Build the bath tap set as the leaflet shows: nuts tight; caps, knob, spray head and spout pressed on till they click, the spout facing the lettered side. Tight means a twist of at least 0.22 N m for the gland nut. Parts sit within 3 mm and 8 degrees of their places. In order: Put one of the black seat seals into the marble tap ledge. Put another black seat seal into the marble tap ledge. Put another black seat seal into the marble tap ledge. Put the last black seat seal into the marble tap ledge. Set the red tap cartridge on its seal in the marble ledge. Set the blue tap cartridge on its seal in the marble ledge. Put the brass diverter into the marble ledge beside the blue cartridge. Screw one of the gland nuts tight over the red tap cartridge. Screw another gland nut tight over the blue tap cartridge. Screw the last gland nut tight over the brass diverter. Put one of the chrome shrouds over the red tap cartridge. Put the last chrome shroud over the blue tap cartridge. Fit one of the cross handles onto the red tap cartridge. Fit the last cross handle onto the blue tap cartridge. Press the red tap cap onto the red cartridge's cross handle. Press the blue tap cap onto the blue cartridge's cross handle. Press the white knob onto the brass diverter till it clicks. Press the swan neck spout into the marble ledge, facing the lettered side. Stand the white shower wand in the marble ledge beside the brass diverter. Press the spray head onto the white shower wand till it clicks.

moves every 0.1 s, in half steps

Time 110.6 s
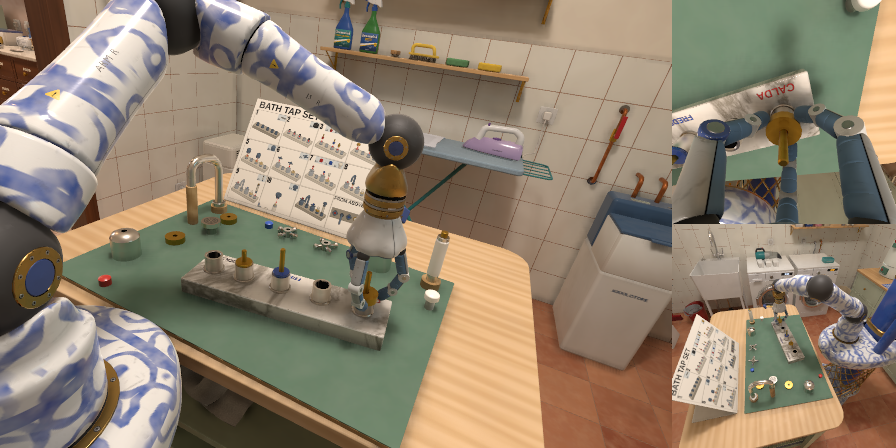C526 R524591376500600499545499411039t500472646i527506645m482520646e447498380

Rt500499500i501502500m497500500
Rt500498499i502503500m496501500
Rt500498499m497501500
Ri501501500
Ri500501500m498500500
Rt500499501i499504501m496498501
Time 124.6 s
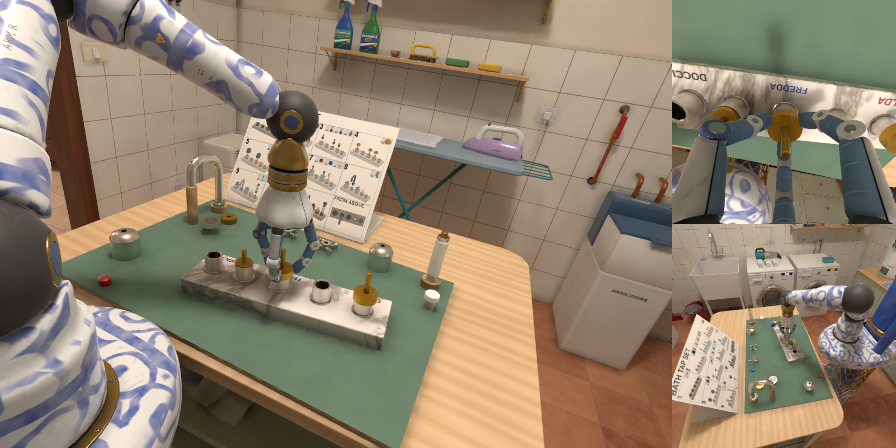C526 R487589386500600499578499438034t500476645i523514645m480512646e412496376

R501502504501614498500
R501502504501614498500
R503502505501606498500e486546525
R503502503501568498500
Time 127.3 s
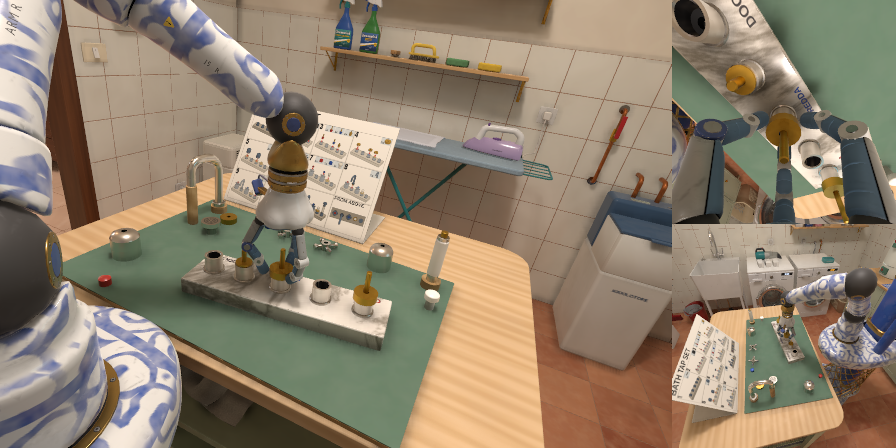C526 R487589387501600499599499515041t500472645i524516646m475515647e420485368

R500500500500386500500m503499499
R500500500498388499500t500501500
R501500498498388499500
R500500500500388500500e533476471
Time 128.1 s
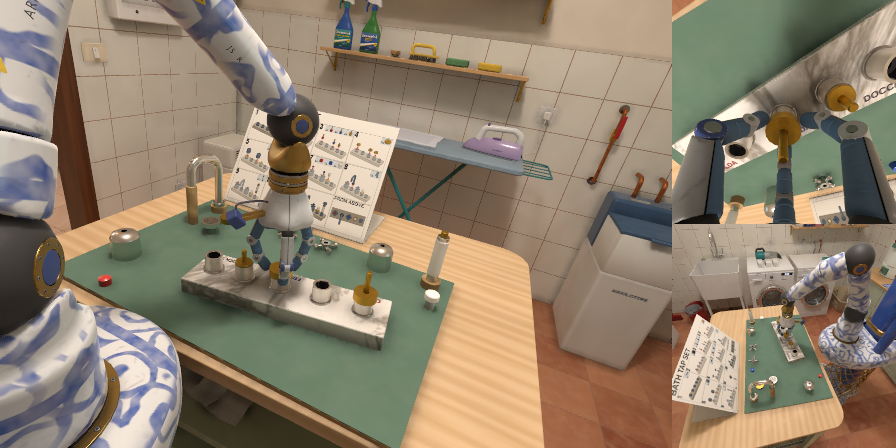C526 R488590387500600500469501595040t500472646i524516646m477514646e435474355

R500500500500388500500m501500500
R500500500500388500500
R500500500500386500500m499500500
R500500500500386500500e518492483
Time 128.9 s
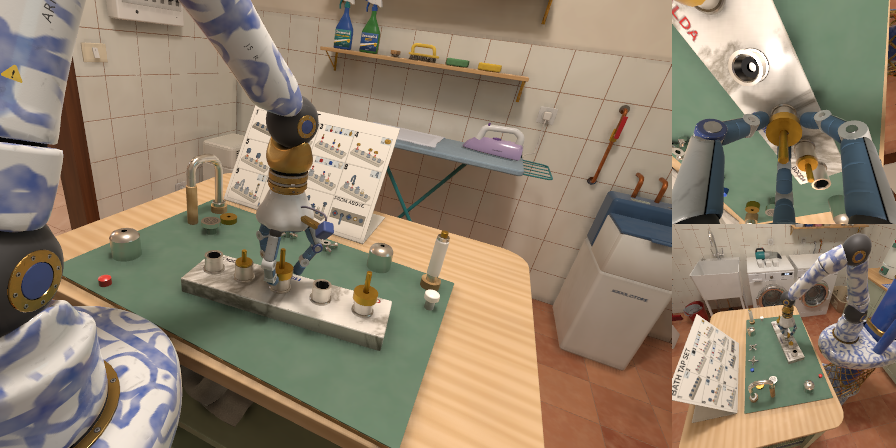C526 R488590387501600500406500465040t500472645i524516646m476514646e444471347

Rt500497501
Ri496497500m500500499
Rt500505499i494496498m506496497
R500500500500500500500t500514496i484490493m517491492
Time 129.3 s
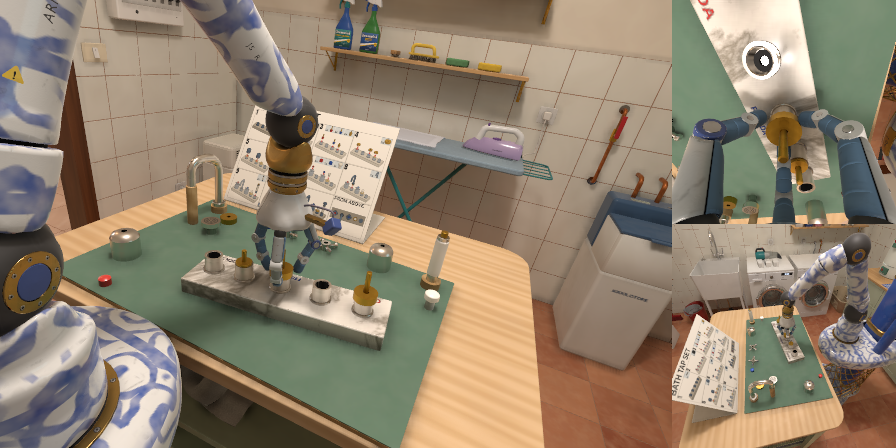C526 R487590387501600500411500454041t500469646i523514647m477513647e445470347

Rt500521492i476485486m526486486
Rt500517493i477486487m524487487
R502498501500508500500i478487488
R502498501500546500500
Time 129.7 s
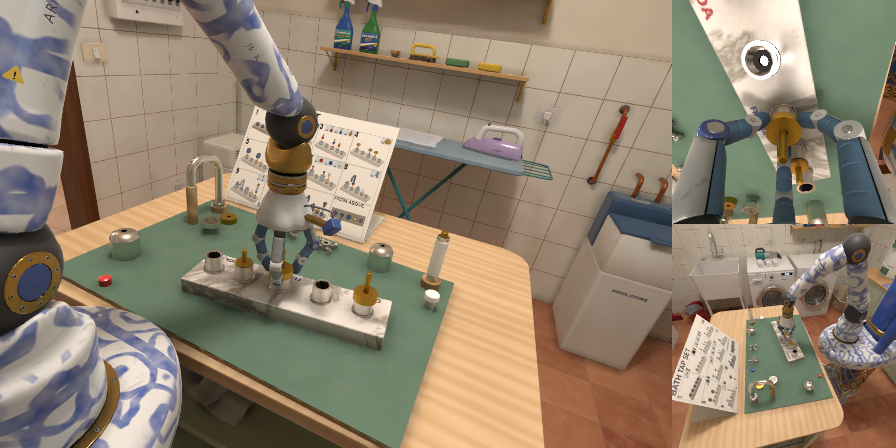C526 R487590387501600499410500456035t500474646i522513646m479512646e445470347

R502498501500586500500t500517492i476487486m524485486
R502498501500610500500t500519492i474486485m525484485
R502498501501614498500i474487485e478504516
R501498498501614498500
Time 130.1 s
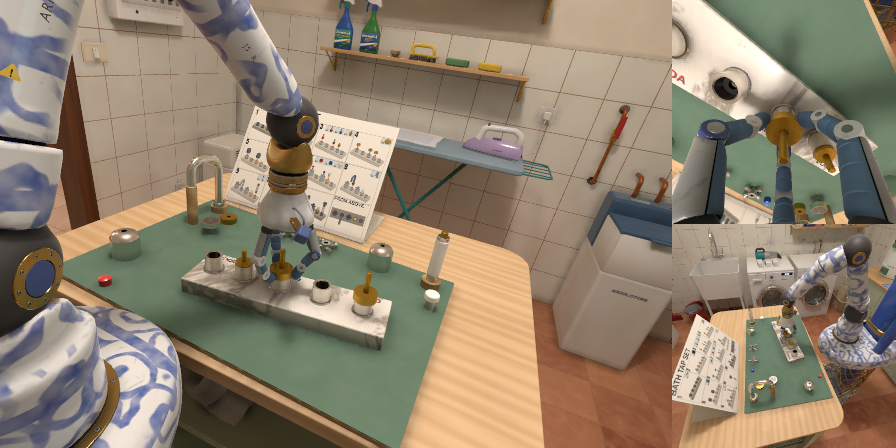C526 R488590387500600500401500514035t500474646i522513646m479512646e442471349

R500500500500612500500
R501500498500612500500e475510524
R500498500500612500500
R500498500500614500500t500518492m527486485
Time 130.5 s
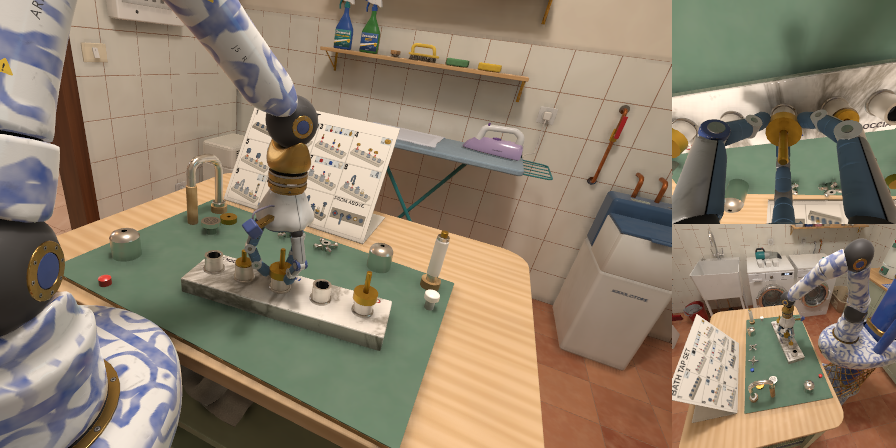C526 R488590387501600499451501587035t500474646i522513646m478511646e436473353

R500500500500614500500e470516526
R500500500500612500500
R500498500500612500500e465520529
R500500500500614500500
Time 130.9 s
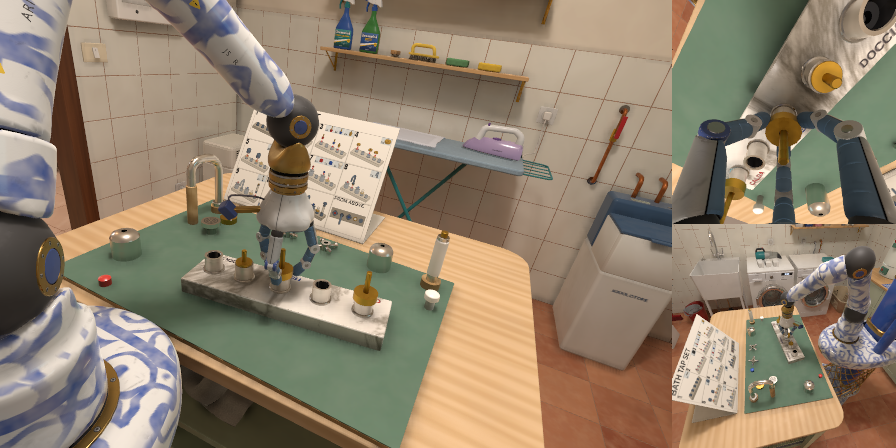C526 R488590387501600499530501595035t500474646i522513646m479512646e430476359

R500500500500614500500e464526532
R500500500501612498500
R500500500501612498500e463532534
R500498500502612501500
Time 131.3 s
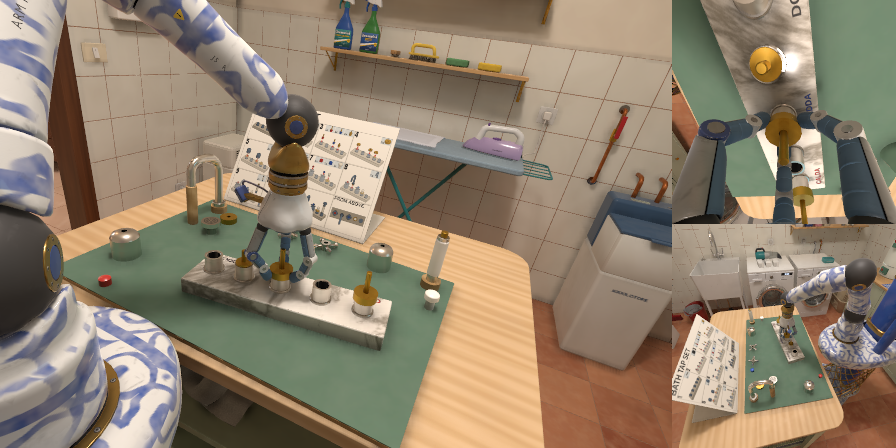C526 R488590387501600499590499543035t500474646i521513646m479513646e423482366

R500500500502612501500e467538536
R500500500500612500500i475488486m526484484
R499498502500612500500
R499498502500614500500e471542531
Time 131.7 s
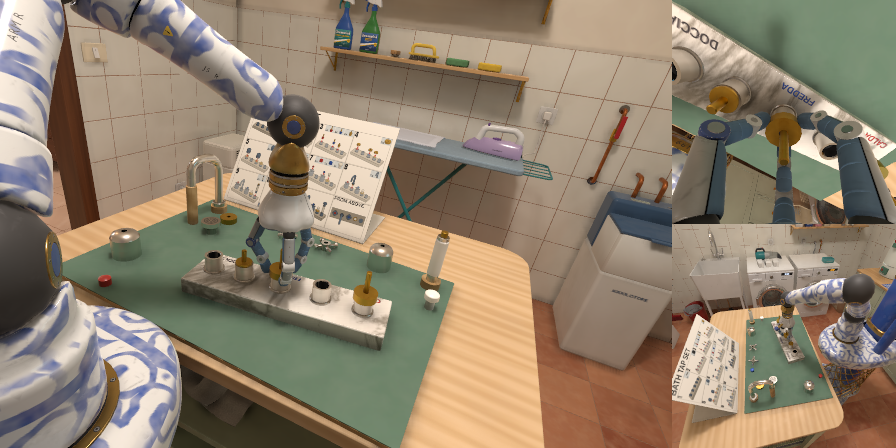C526 R488590386500600499593499464035t500474646i521514646m478512646e417490372

R500500500501614498500
R501500503501612498500
R501498503500612500500e478546529
R501498503500612500500
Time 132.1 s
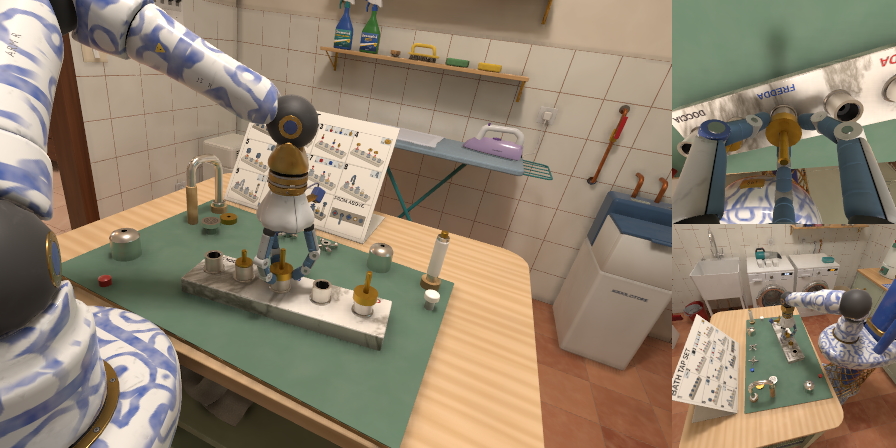C526 R488590386501600499547499412035t500475646i520514646m478512646e411499378

R501500503500606500500i477486487m527485484
R502498501500568500500
R502498501500526500500
hold
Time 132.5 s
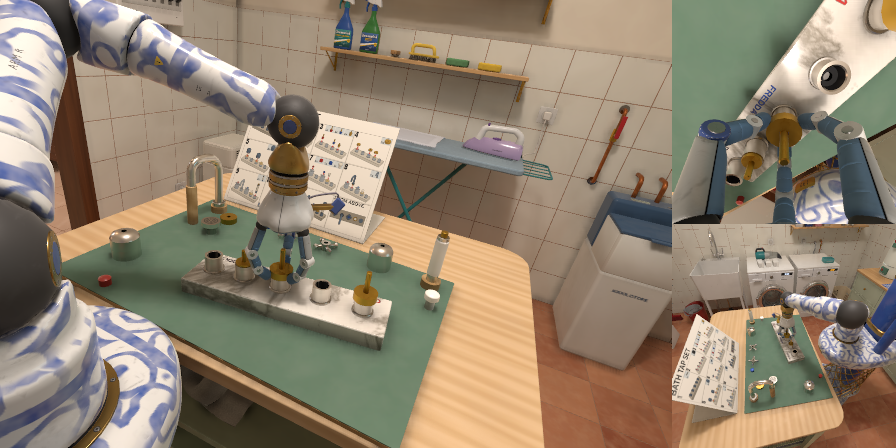C526 R488590386500600499488499401035t500475645i521514646m478513646e409505381

hold
Rt500509496i487492494m515491493
Rt500501500i499500500m501500500
Rt500499500i501500500m499500500
Rt500498500i501500500m499501500
Rt500498500i501500500m499500500
Rt500497500i502501500m499501500
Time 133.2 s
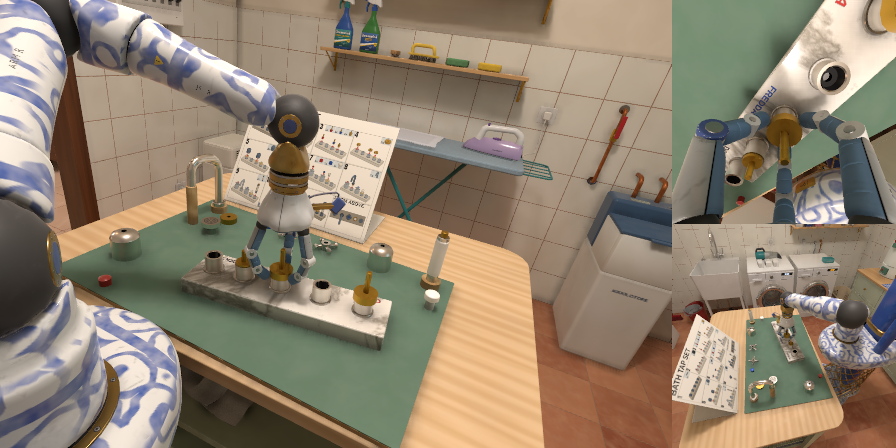C526 R488590387501600499488499401041t500472646i523516647m475515647e410504381

Rt500498500
Rm499501499
Rm500500499
Rt500501500
R500500500500476500500t500499500i502500500m499500500e499498497
R500500500500434500500
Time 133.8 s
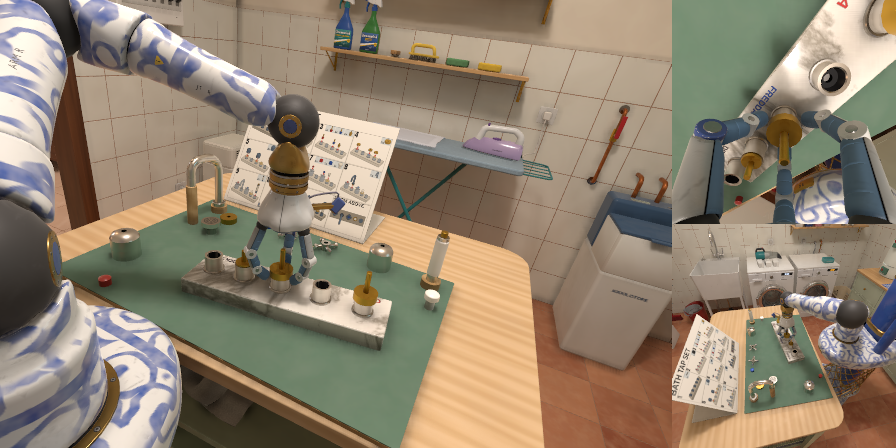C526 R488590387501600499494499400043t500471646i525517647m475515646e410504381

R500500500500400500500
R501498498500388500500t500499501e516456476
R500498500500386500500t500499501i501499500
R498500499500388500500m499500501
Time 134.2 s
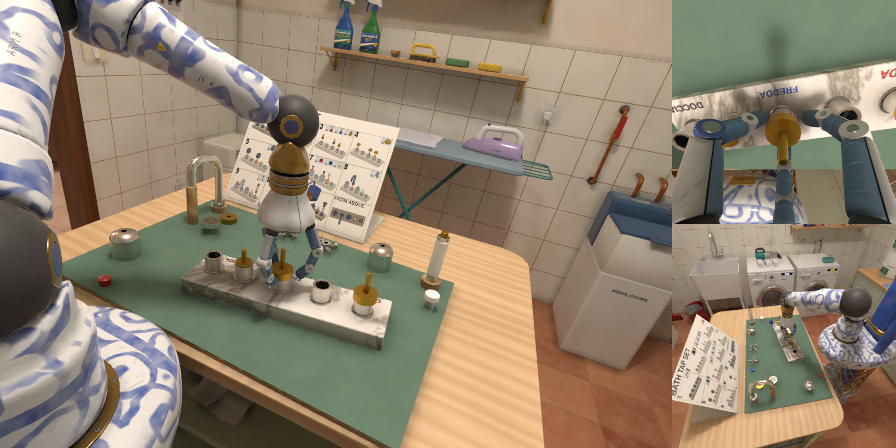C526 R488590387501600499565499424046t500469646i526516647m474515646e413496376

R500500500500388500500t500499500e522458471
R500498500500386500500m499500500
R500498500498386499500
R501500498500386500500e530462468
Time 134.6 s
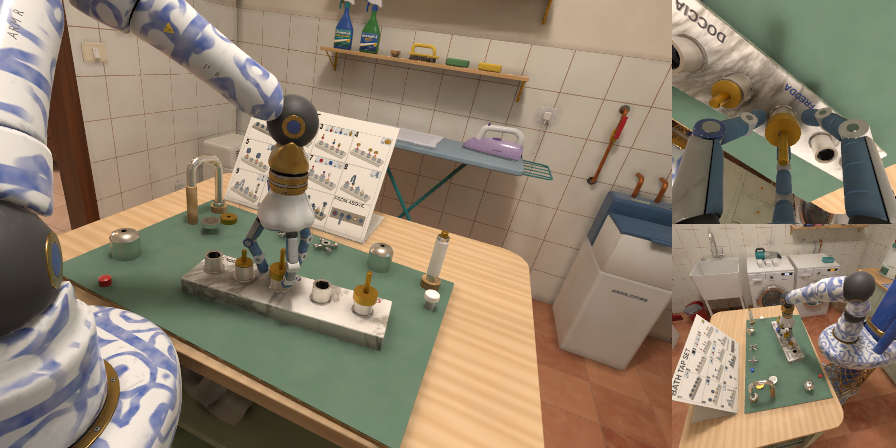C526 R488590387501600499600499495047t500468647i527515647m473515647e419487370

R500500500500388500500
R500498500500388500500
R500498500500388500500e531470468
R500500500500388500500
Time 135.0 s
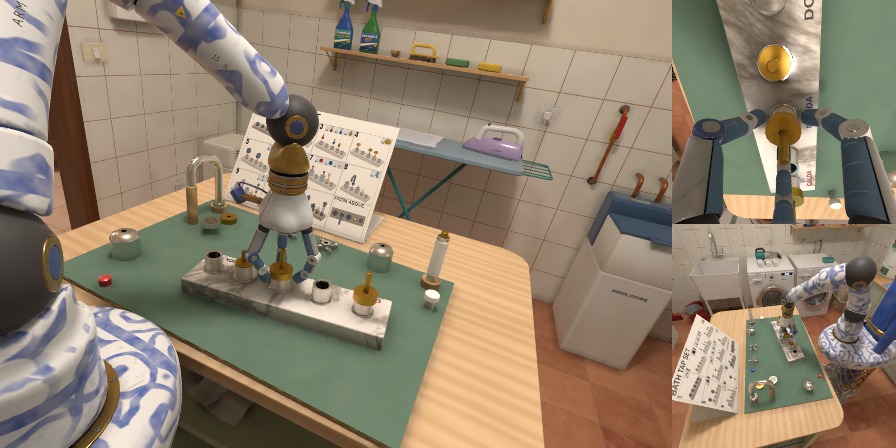C526 R488590387501600500579499562047t500468647i527515647m473515646e426480363

R500500500498388499500
R500498500498388499500
R500498500500386500500e530480472
R500500500499388502500
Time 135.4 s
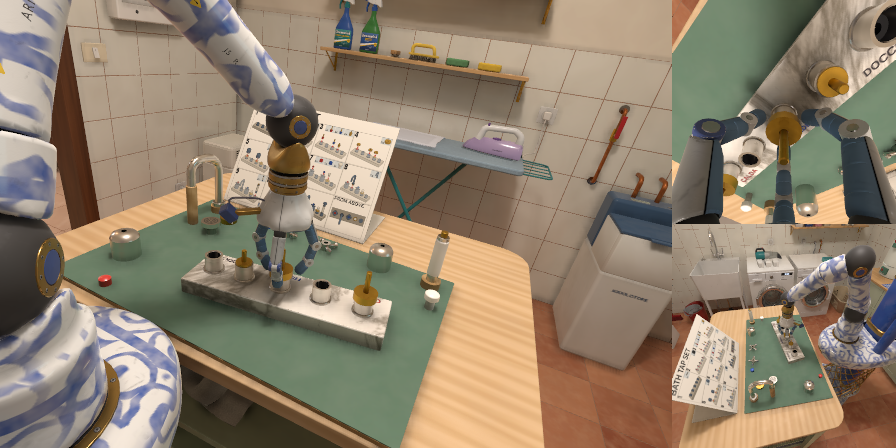C526 R488590387501600499509500600047t500468647i527515647m473515646e433475356

R498500499497388501500
R500498500500388500500
R500498500500388500500e524490478
R500500500500386500500
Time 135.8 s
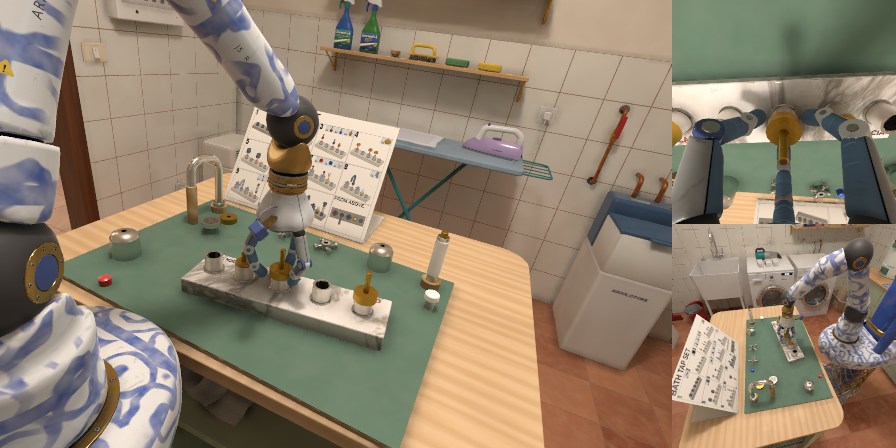C526 R488590387501600499427501568047t500468647i527515647m473515646e439472352

R500500500500388500500
R499500497500388500500
R498498499500388500500e515494486
R500500500500388500500
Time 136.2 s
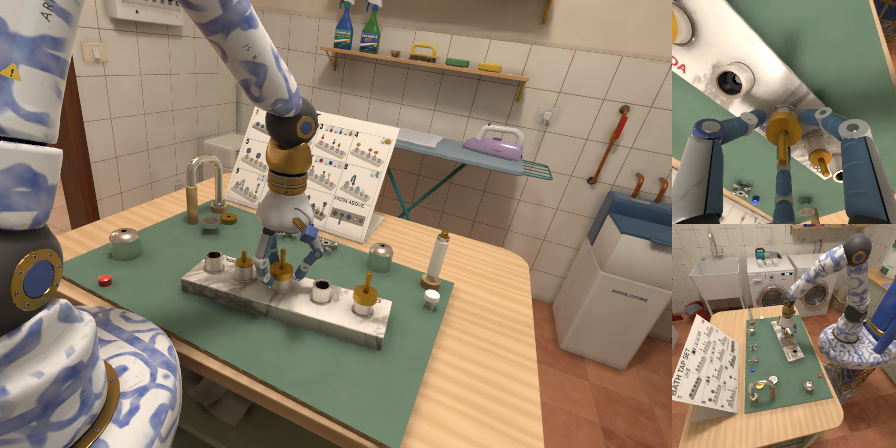C526 R488590387501600500400501503047t500468647i527515647m473515646e443471348

R500500500500412500500t500505500i496498500m504498500
R501500498500454500500
R500498500t500505500i496498500m504498500
Rt500505500i496497500m504498500
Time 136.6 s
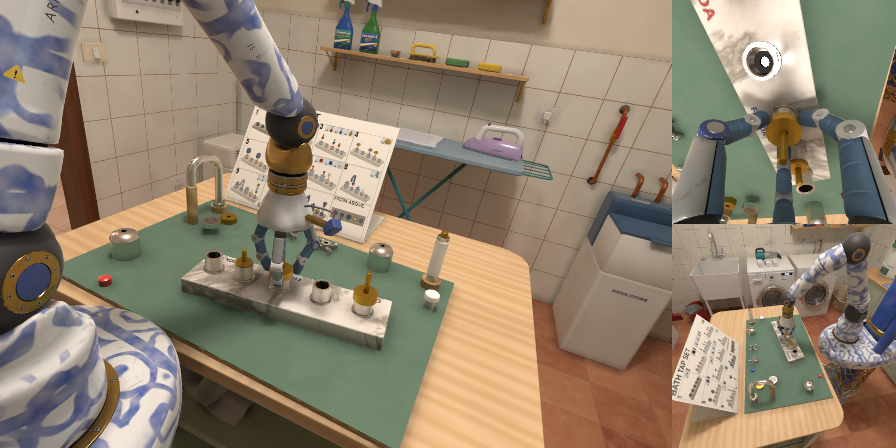C526 R488590387501600500411501454040t500473647i524514647m476514646e445470346

Rt500499500i499500500m504498500
Rt500501500i498499500m501500500
Rt500509497i488493495m510494496
Rt500518493i479488489m520489490
Rt500516493
hold
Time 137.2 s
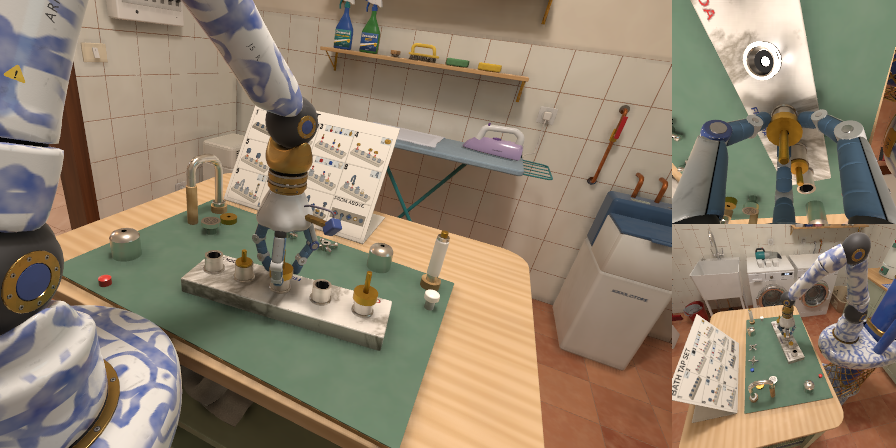C526 R488590387501600500411501454035t500475646i522514646m478513646e445470347

R500500500500524500500
R500500500500568500500
R500500500500600500500m518489491
R500500500500612500500t500516493i479488489m519488490e477506518
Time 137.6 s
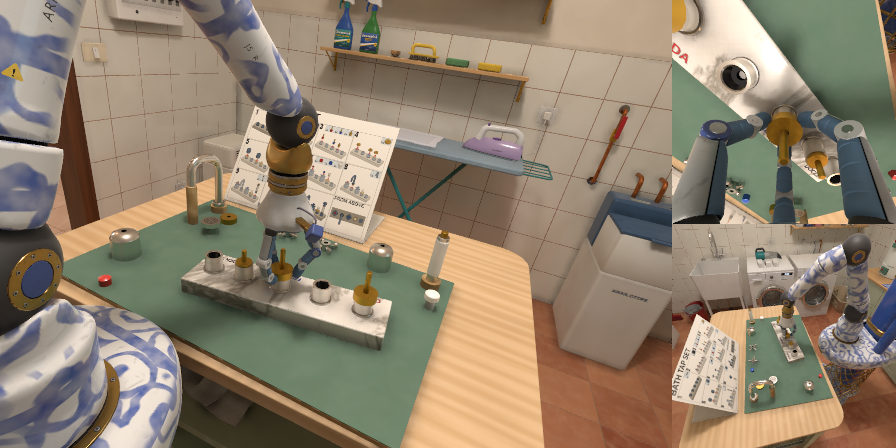C526 R488590387501600500400501504035t500475646i522513646m479513646e444471348

R500500500500612500500t500518492i477487487m521487488
R500500500500614500500t500520491i474485486m524486486
R500500500500614500500t500521490i473485485m525486485e475508519
R500500500500614500500
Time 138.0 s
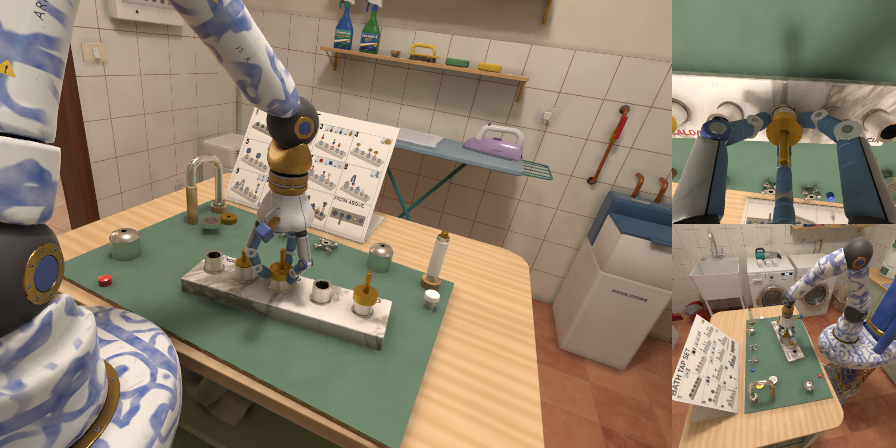C526 R488590387501600499434501575034t500475646i522513646m479513646e439472352

R500500500500614500500e471512524
R500500500500614500500
R500500500500612500500e468516527
R500500500501612498500
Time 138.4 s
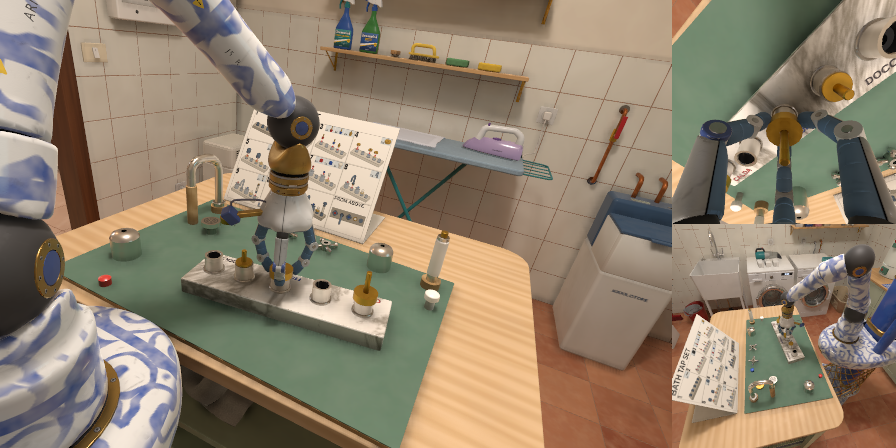C526 R488590387501600499510501600034t500475646i522513646m479513646e433475357

R499500502501612498500
R499500502500614500500e466524533
R499500502500614500500
R499500502500612500500e463532534
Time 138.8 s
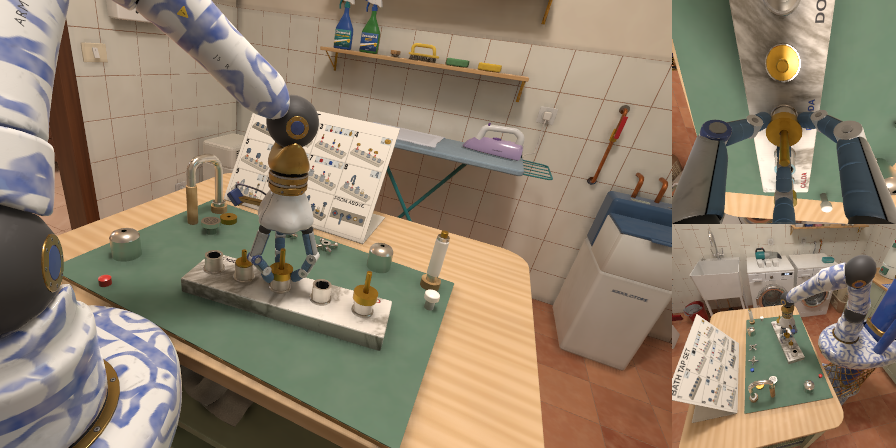C526 R488590387501600499579500561034t500475646i522513646m479512646e426480363

R502500501501612498500
R502500501501612498500e465536535
R502500501501614498500
R501500503500612500500e470542534
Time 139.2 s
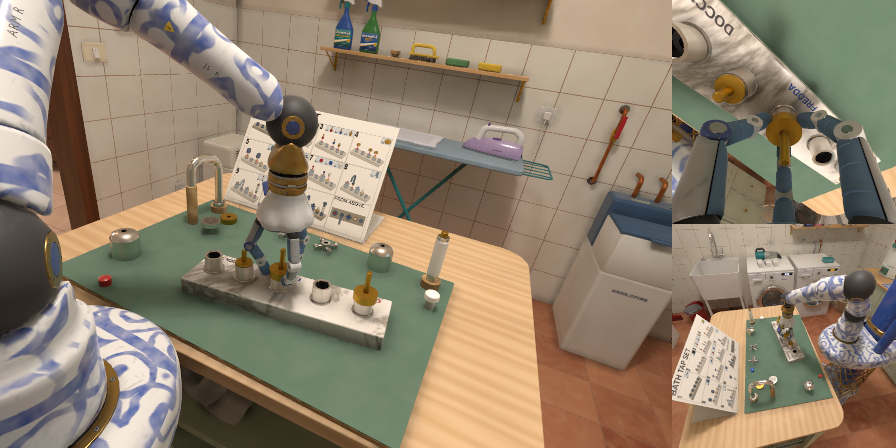C526 R488590386501600499599499483034t500475646i521513646m478512646e418487370

R501500503502612501500
R502500501500612500500i475484485e473544531
R502500501500612500500
R502500501500612500500e477546530
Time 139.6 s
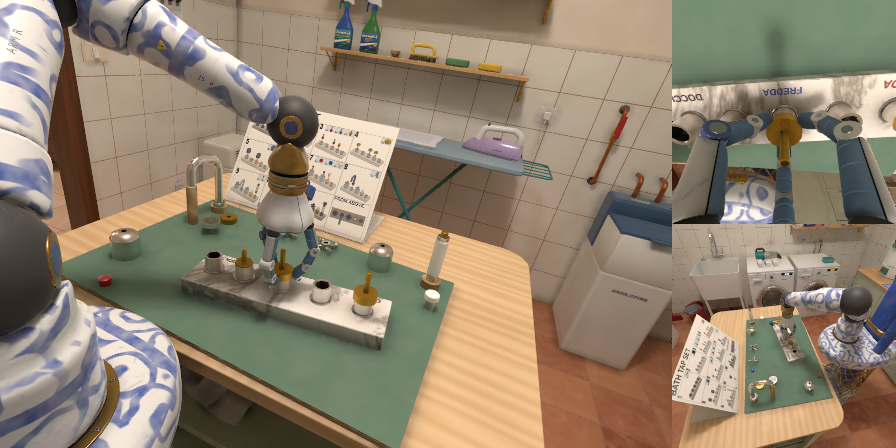C526 R488590387500600499556499417034t500475646i521514646m478513646e413496376

R502500501501614498500
R502500501500614500500
R502498501500590500500e490536518
R502500501500546500500
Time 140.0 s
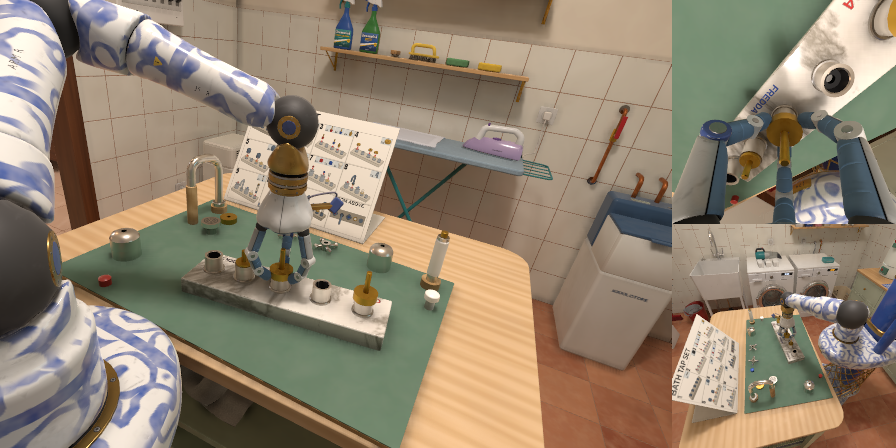C526 R488590387501600499490499401034t500476646i522514646m478513646e409505381

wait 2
Rt500515494i480487490m520488490
Rt500505498i493495497m507496497
Rt500499500i501500500m499500500
Rt500499500i501500500m499500500
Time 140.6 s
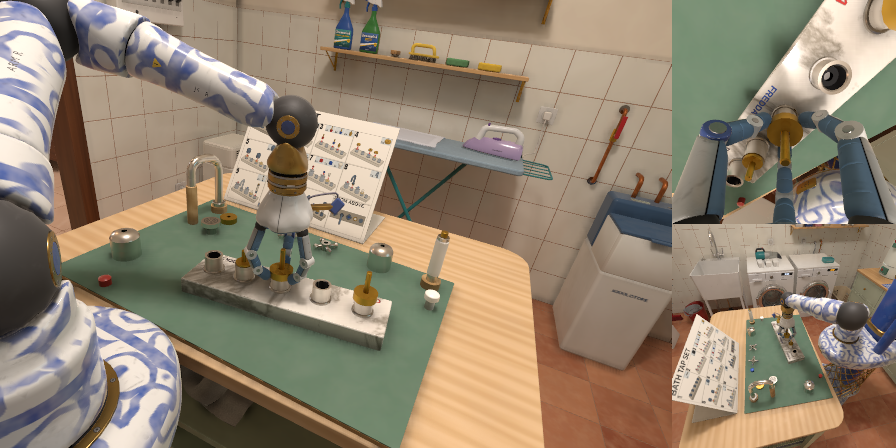C526 R488590387501600499488500401037t500475646i523515647m477514646e409506381

R503500499t500498500i501500500m499500500
Rt500498500i501501500m499500500
Rt500496500i503501500m498501500
Rt500497500
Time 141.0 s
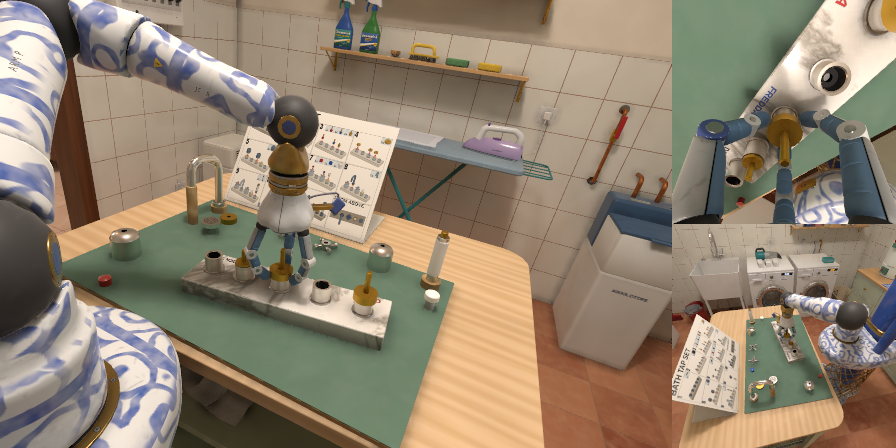C526 R488590387501600499488499401042t500472646i525516647m475515646e409505382

Ri502501500
hold
R500500500500492500500t500499500m499500500
R500500500500456500500i501500500
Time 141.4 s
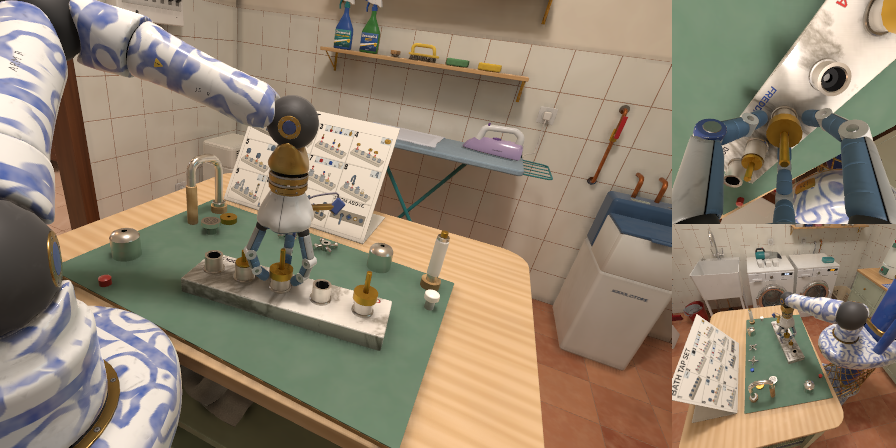C526 R488590387501600499490499400045t500470646i527516647m474516646e409505381

R501498498500414500500m499500500
R501498498500392500500e516460478
R500500500498386499500t500499501
R500500500498386499500
